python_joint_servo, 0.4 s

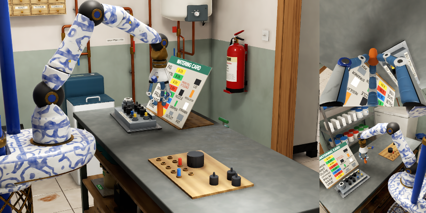R joints -1 26 9 94 -5 60 -100, 533 65 146, 0 0 -100, -37 93 0, 21, tips 0 -18 146, 17 10 146, -15 9 146. Torso joints 539. Base. Camera -233 -1672 620, 39 89 -25, 91 -41 -2
arm.servo_j([-0.015, 0.450, 0.161, 1.648, -0.080, 1.047, -1.748])
arm.gripper.move(0.021)
arm.move_thumb(0.000, -0.018, 0.146)
arm.move_index(0.017, 0.010, 0.146)
arm.move_middle(-0.015, 0.009, 0.146)
torso.move(0.539)
base.move(0.000, 0.000, 0.000)

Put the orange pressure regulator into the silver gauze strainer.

arm.servo_j([-0.233, 0.509, 0.212, 1.518, -0.106, 1.125, -1.484])
arm.gripper.move(0.006)
arm.move_thumb(0.000, -0.013, 0.143)
arm.move_index(0.010, 0.007, 0.143)
arm.move_middle(-0.008, 0.005, 0.142)
